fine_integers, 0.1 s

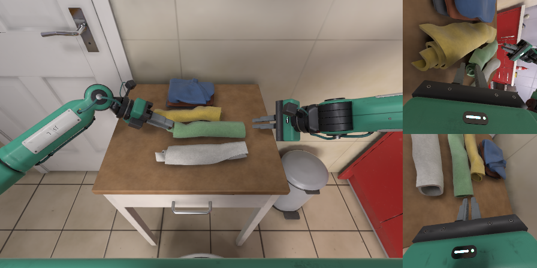R 548 -174 857, 46 66 -60, 80 -1 60, 8. L 567 111 832, 4 -83 -56, -35 -53 77, 24. Base. Head 0 50. Camera 131 0 1306, 64 0 -77, 0 -100 0
54787,-17363,85702,-17030,-21753,-13876,768,56683,11147,83233,21402,-3635,2462,2367,0,0,0,-2,8733

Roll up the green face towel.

54786,-17368,85709,-17064,-21748,-13881,884,56666,11128,83739,21461,-3390,2384,3146,3,19,0,-2,8727
